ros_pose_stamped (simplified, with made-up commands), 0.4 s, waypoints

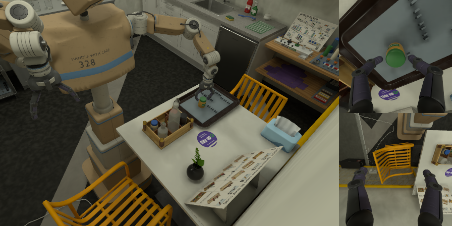R 337 -277 1406, 0 0 -100, 0 100 0, 126, tips 0 -74 146, 0 74 147. L 360 544 1026, 0 0 -100, 48 88 0, 59, tips 0 38 146, 0 -37 146. Base. Camera 976 -337 1947, -50 48 -72, 64 77 6
right_pose: {position: {x: 0.3367, y: -0.2774, z: 1.4061}, orientation: {x: 0.000, y: 1.000, z: 0.001, w: 0.002}}
right_gripper: {position: 0.1261}
right_thumb: {thumb_x: 0.0000, thumb_y: -0.0744, thumb_z: 0.1461}
right_index: {index_x: 0.0000, index_y: 0.0737, index_z: 0.1467}
left_pose: {position: {x: 0.3598, y: 0.5443, z: 1.0265}, orientation: {x: 0.246, y: 0.969, z: -0.001, w: 0.000}}
left_gripper: {position: 0.0587}
left_thumb: {thumb_x: 0.0000, thumb_y: 0.0379, thumb_z: 0.1455}
left_index: {index_x: 0.0000, index_y: -0.0374, index_z: 0.1462}
base: {forward: 0.0000, left: 0.0000, turn_left: 0.000}

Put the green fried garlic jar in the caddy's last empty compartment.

right_pose: {position: {x: 0.3366, y: -0.2776, z: 1.4061}, orientation: {x: 0.000, y: 1.000, z: 0.001, w: 0.002}}
right_index: {index_x: 0.0000, index_y: 0.0736, index_z: 0.1468}
left_pose: {position: {x: 0.3598, y: 0.5448, z: 1.0271}, orientation: {x: 0.245, y: 0.969, z: -0.001, w: 0.001}}
left_gripper: {position: 0.0359}
left_thumb: {thumb_x: 0.0000, thumb_y: 0.0259, thumb_z: 0.1455}
left_index: {index_x: 0.0000, index_y: -0.0250, index_z: 0.1463}
base: {forward: -0.0001, left: -0.0002, turn_left: 0.000}
